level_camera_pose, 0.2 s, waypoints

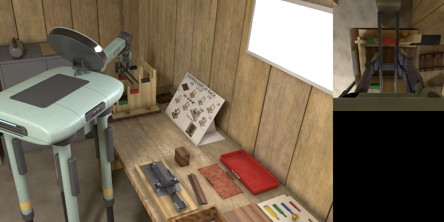R -256 830 2043, -10 97 21, 91 0 43, 41. Base. Camera 1051, 2 48 88, 100 -4 0
R436708761490597521591500543041 B500500500

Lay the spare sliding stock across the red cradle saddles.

R436707761490597522591500542030
